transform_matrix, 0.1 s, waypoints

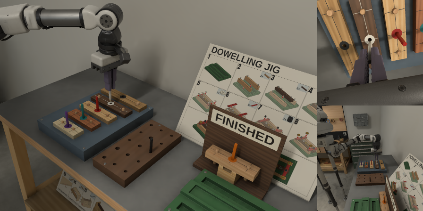R 698 -101 91, 0 4 -100, -99 12 0, 6. Base. Camera 44 -669 571, 73 43 -54, 53 -84 5
matrix: -0.116 -0.993 0.002 0.698 -0.993 0.116 0.037 -0.101 -0.037 0.002 -0.999 0.091; gripper: 0.006
base: 0.000 0.000 0.000

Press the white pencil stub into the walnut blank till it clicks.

matrix: -0.116 -0.993 0.002 0.699 -0.993 0.116 0.037 -0.102 -0.037 0.002 -0.999 0.088; gripper: 0.000
